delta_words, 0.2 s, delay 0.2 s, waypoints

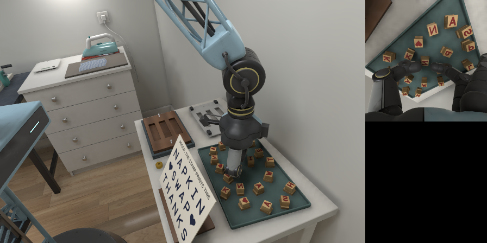R 103 468 443, 1 100 3, 44 -3 90, 18, tips 0 -22 158, 30 125 157, 0 20 160, -30 125 157. Base. Camera 502, -7 57 82, 99 12 0

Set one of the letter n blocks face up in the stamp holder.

R down 6 away 1 tipaway 0 close 7t500505500i500500500m500495500r500500500 B500500500
